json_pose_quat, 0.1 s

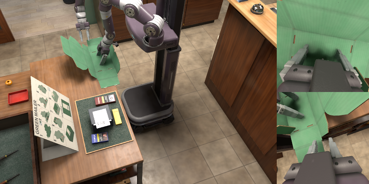R 439 -210 54, 7 56 -83, 98 -18 -4, 40. L 380 -5 20, 41 -1 -91, -2 -100 0, 94. Base. Camera 559 1323 1270, -21 -59 -78, -94 33 0
{"right": {"position": [0.439, -0.210, 0.054], "rotation": [0.202, -0.739, -0.607, -0.212], "gripper": 0.040}, "left": {"position": [0.380, -0.005, 0.020], "rotation": [0.001, 0.978, -0.012, 0.209], "gripper": 0.094}, "base": [0.000, 0.000, 0.000]}

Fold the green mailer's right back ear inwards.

{"right": {"position": [0.491, -0.210, 0.049], "rotation": [0.199, -0.741, -0.605, -0.214]}, "left": {"position": [0.379, -0.003, 0.016], "rotation": [-0.005, 0.978, -0.015, 0.207]}}
